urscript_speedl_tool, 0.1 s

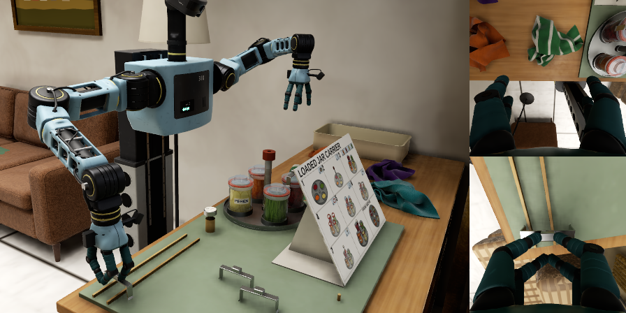R -256 544 809, 0 100 0, 76 0 -65, 16, tips 18 -16 130, 19 16 130, -19 6 127, -19 -5 127. L 245 302 1585, 0 100 0, -52 0 -86, 112, tips 19 66 131, 19 -66 131, -19 -66 131, -19 66 131. Base. Camera 611, 1 31 95, 100 -3 0

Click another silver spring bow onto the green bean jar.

speedl(in_tool([0.160, 0.033, -0.065, 0.03, -0.02, -0.50]), a=5) # right
rq_move(253) # right
set_thumb([0.000, 0.000, 0.000]) # right
set_index([0.000, 0.000, 0.000]) # right
set_middle([0.000, 0.000, 0.000]) # right
set_ring([0.000, 0.000, 0.000]) # right
speedl(in_tool([0.000, 0.000, 0.000, 0.00, 0.00, 0.00]), a=5) # left
rq_move(0) # left
set_thumb([0.000, 0.000, 0.000]) # left
set_index([0.000, 0.000, 0.000]) # left
set_middle([0.000, 0.000, 0.000]) # left
set_ring([0.000, 0.000, 0.000]) # left
set_base([0.000, 0.000, 0.00])
